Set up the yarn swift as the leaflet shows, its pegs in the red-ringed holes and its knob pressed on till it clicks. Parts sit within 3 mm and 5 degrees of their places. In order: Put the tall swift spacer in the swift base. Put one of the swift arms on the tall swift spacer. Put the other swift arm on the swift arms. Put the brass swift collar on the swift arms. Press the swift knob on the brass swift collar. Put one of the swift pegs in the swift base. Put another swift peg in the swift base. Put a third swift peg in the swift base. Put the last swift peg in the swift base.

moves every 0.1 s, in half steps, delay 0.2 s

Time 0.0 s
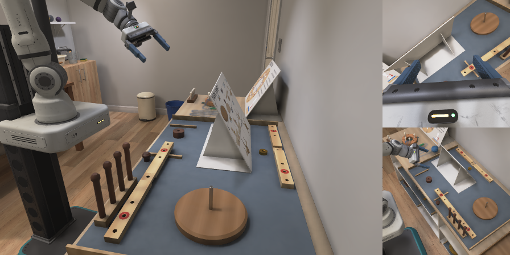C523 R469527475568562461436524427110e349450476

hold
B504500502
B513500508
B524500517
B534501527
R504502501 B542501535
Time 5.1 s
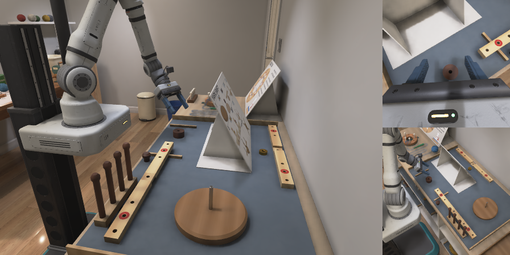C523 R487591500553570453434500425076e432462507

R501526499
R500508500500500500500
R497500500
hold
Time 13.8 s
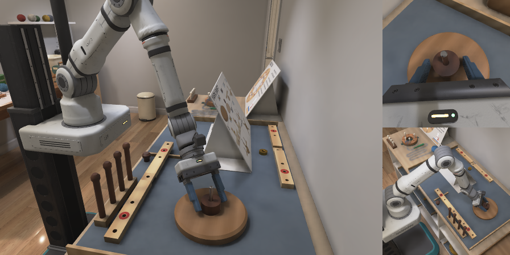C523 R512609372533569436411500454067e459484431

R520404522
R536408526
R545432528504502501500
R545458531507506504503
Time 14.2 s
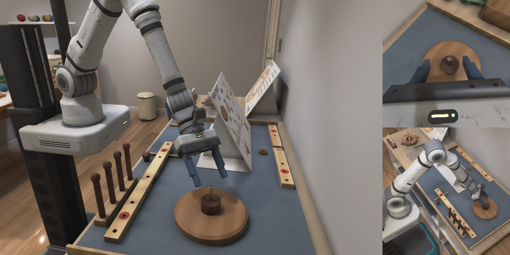C523 R513591376533569436411500454067e450472440

R543474533509510505500
R545484537511510505505
R549490547514512505500
R554496556514514505500
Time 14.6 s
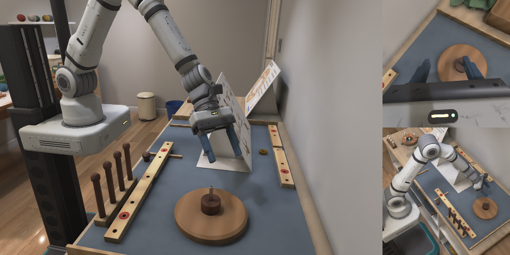C523 R522580383529572438409500458069e449469447

R560502570517516505500
R566510582520518508503
R569514587521518506500
R569518590523518505500
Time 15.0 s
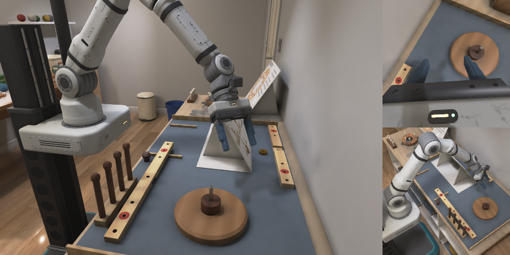C523 R534579394520580443406500467072e455472452

R565520591523518505500
R562524592521518504503
R561526593521518504500
R561526593521518504500
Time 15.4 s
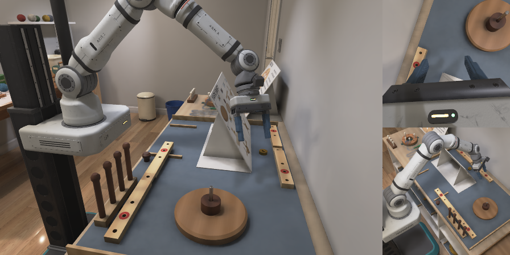C523 R548582413509589455402500480075e466481457

R559528594521518501500
R558530596523518499503
R557530595523518499500
R557530595523518499500
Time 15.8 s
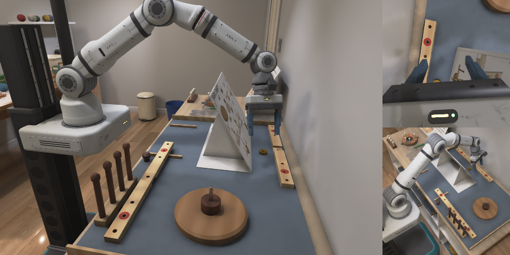C523 R561588434502595468400500494078e477493463

R555534596523518499500
R552534596521518498500
R548534592523520497500
R543534582521518495500
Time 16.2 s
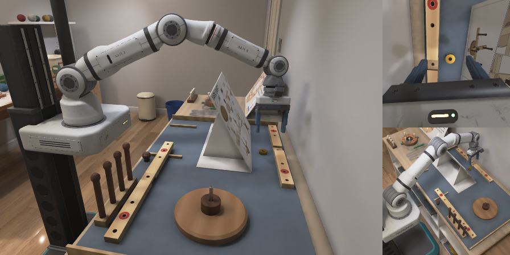C523 R573595454498599484400499507081e486508469

R531534560515512495500
R519530538510506498500
R510516518
R503506506
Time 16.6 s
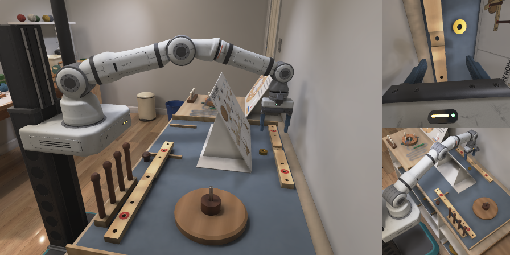C523 R582603471499600498402500519081e492524473

hold
hold
hold
hold
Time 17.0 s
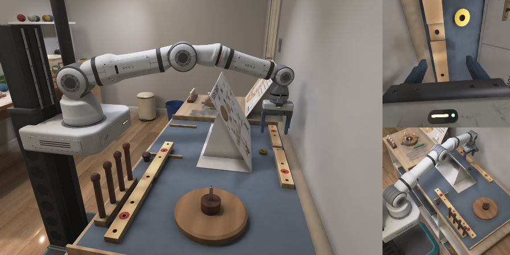C523 R584605474500600500402500520081e492529474

R498512490499502499500
R498528484
R498538484
R498540490
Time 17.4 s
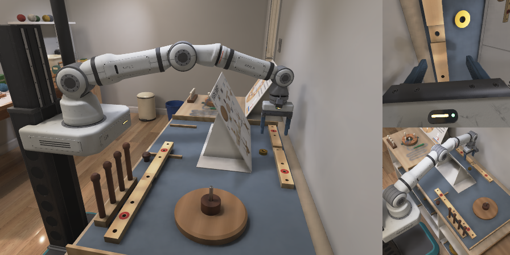C523 R583607473500600500402500521081e492528473

R498538493
R498536496
R500528497
R500518500
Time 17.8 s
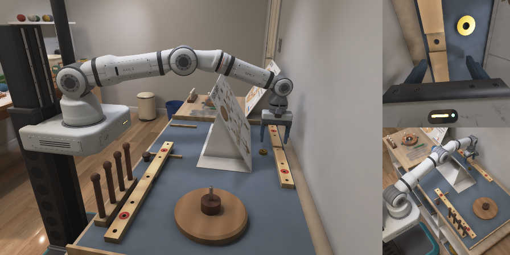C523 R583615471500600500402500521081e493532472

hold
R500502500
hold
R500500500500500500460
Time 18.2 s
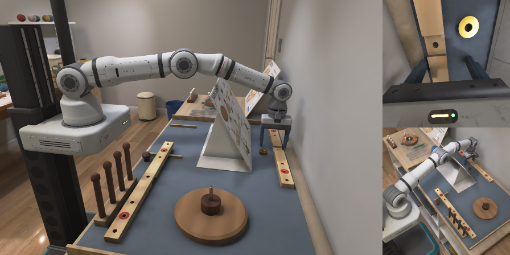C523 R583618470500600500402500521081e493534472

R499500501500500500460
R499498501500500500460
R500498500500500500460
R499500499500500500460
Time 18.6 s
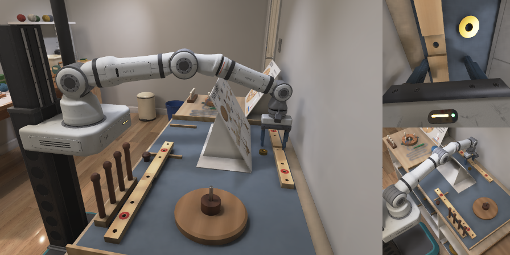C523 R583619471500600500402500521071e494535472

R499500499500500500466
hold
hold
R499500501
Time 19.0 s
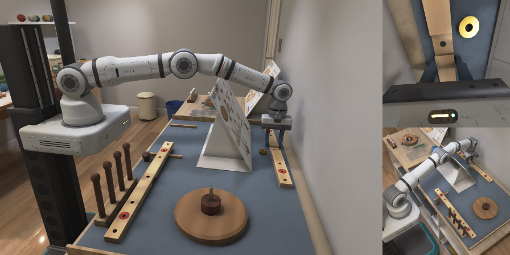C523 R583618470500600500402500521037e494535472

hold
hold
R500500500
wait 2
R504482498
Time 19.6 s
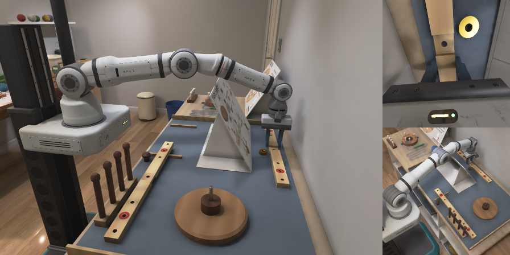C523 R583618470500600500402500521036e494535472

R504462496
R497446486
R484440474
R469436451
R458436433
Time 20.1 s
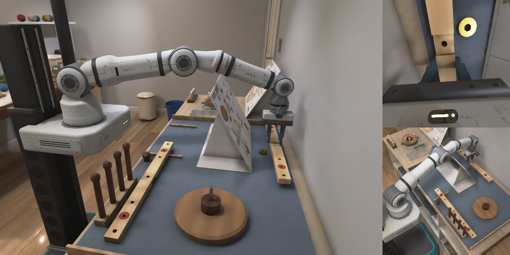C523 R583612469500600500402500521036e493531471

R454436424499498501500
R457438418499496501500
R459442415499494501500
R461444413500494500500
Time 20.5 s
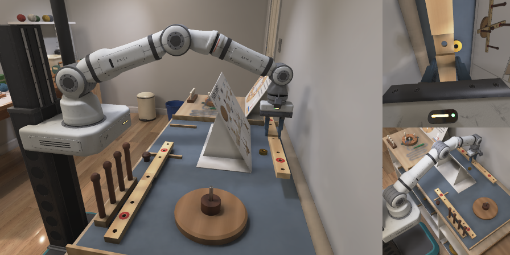C523 R576599456501600500402501520036e487512465

R461446413500494500500
R462446412499494501500
R463448411499494501500
R465450409499492501500
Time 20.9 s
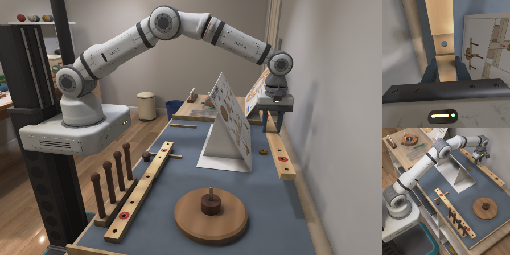C523 R567587438501600500401501516036e480500456

R463450408500492500500
R463452408500492500500
R462454406499492499500
R462458406497492500500
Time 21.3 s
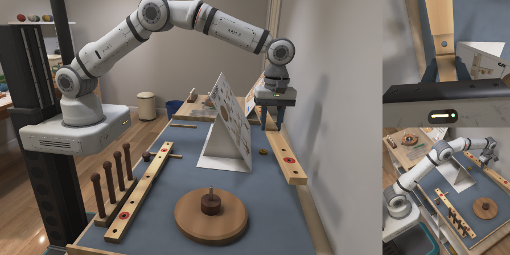C523 R560577419500600500401500510036e474494447

R463460405499490501500
R460464405499490501500
R456470404500490500500
R452474405499488499500
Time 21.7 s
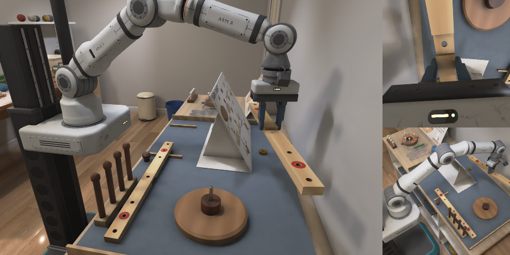C523 R552568398500600500400500503036e469492438

R444488408499484499500
R438504417499482501500
R429530441499482501500
R426554471500482500500
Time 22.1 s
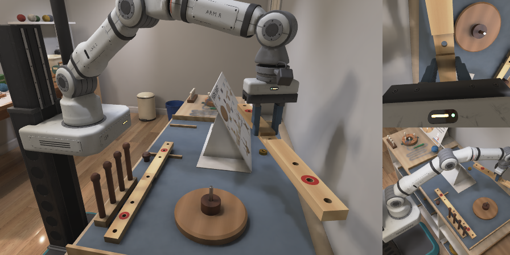C523 R541563378500600500400500493036e464492428

R431568506499482499500
R439574530497484500500
R449574545499488501500
R460566548501490501500
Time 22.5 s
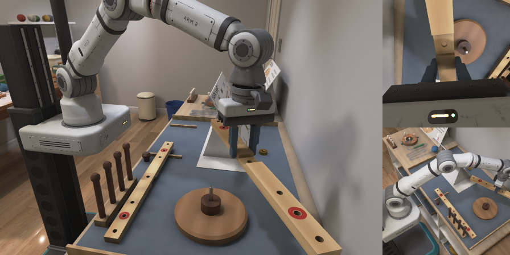C523 R526574371501600500402501479036e456486425

R469552539500492500500
R477536528500494500500
R488518516
hold
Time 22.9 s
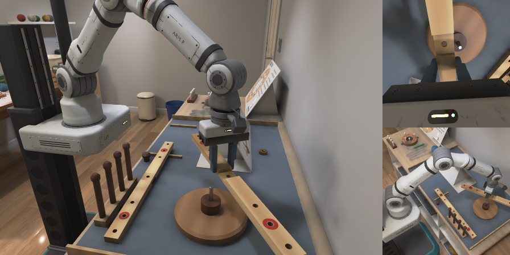C523 R517588380500600500404500471036e454481428

hold
hold
R480500501
R463502501
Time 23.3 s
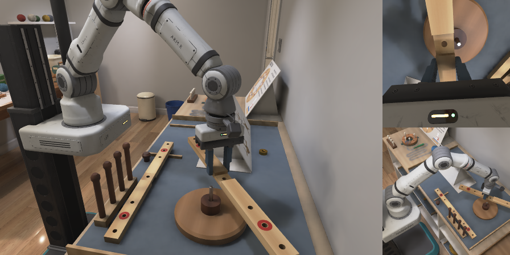C523 R516591382500600500405500470036e454481429

R460504501
R470508499
R483514500
R493516499
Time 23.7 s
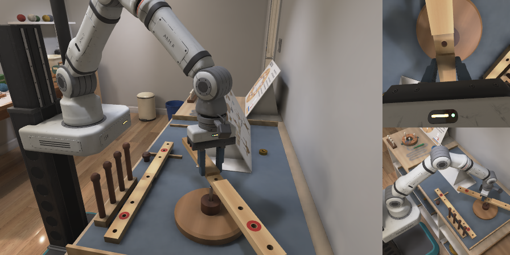C523 R510591382500600500405500470036e451478429

R497514500
R500512500
R500506500
hold
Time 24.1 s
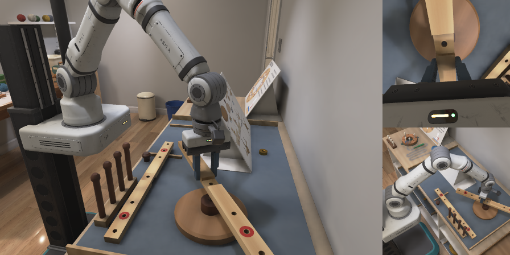C523 R508595382500600500405500470036e451479428

R500498500
hold
R500502500
R500520500
R500538500
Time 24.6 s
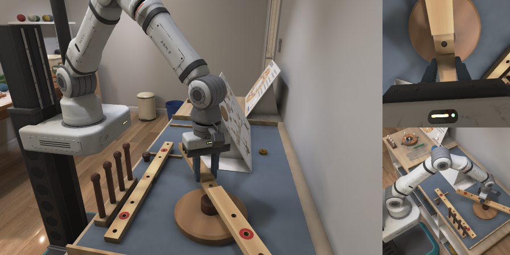C523 R508596382500600500405500470036e451480428

R500542500
R499534501500502500516
R499516501
hold
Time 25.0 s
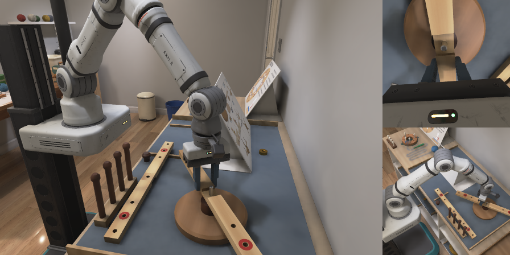C523 R508604382500600500405500470036e454483426

R500500500
hold
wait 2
R496482510496502499500
R491462521493504499500
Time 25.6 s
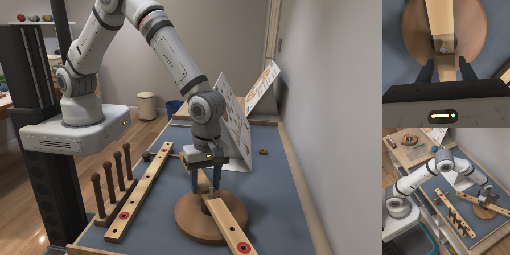C523 R508605382500600500404500471052e454484425

R481446540487508496500
R473444552483512495500
R464452559480514495500
R458464559477516495500
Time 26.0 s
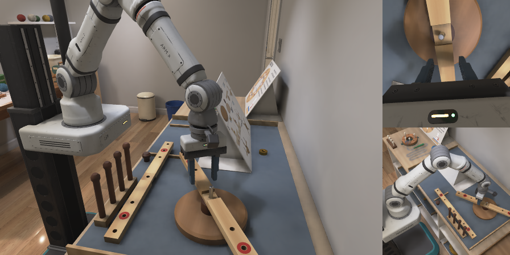C523 R506598387501600495403500474052e451477431

R456476552479516496500
R457484545480514498503
R461492538482512499500
R464496535482512499503
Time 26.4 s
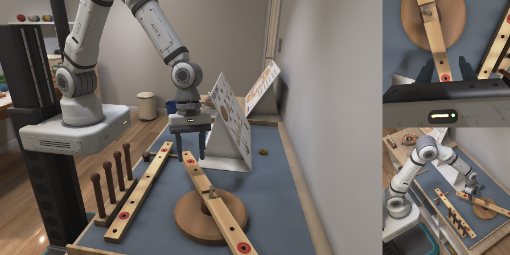C523 R498590399504598478401501485052e441465444

R464498532483512498500
R461500529484512499500
R460502528483514500500
R461506529482514502503
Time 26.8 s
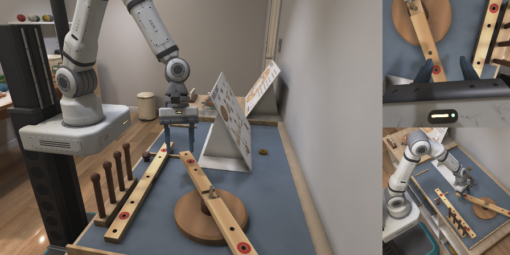C523 R490589406503594465400501493056e437460452

R460508531480514501500
R456512532480514501500
R451516534477516501500
R450522533476518502500
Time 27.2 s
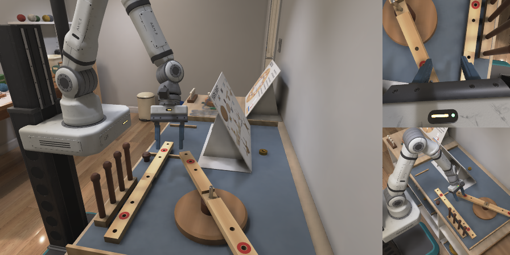C523 R481590413499588453400500503059e437459457

R454528531475518504500
R460534525476516505500
R472536515482512505500
R483534506487510502500
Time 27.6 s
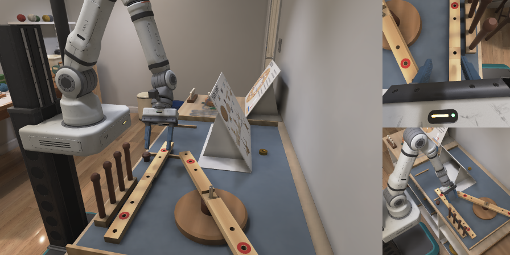C523 R471595420491578439401500514059e443462463

R492520500
hold
hold
hold
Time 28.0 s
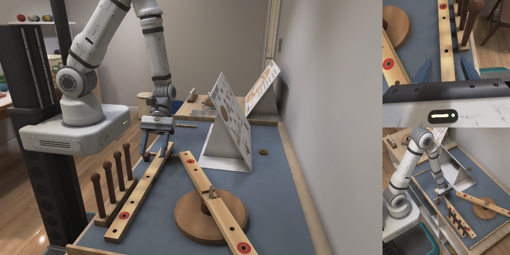C523 R467601422486571431402501521059e454469465

R500514494
R498530487499500501500
R498538484
R498540490
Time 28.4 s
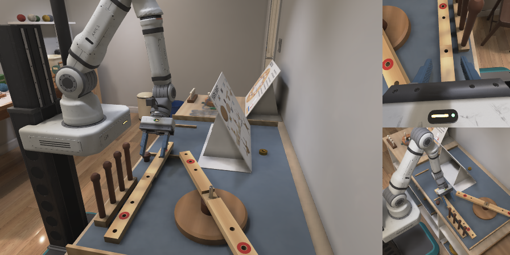C523 R467602421486572432402501521059e455469465

R497540494
R500536497
R501528499
R500518500
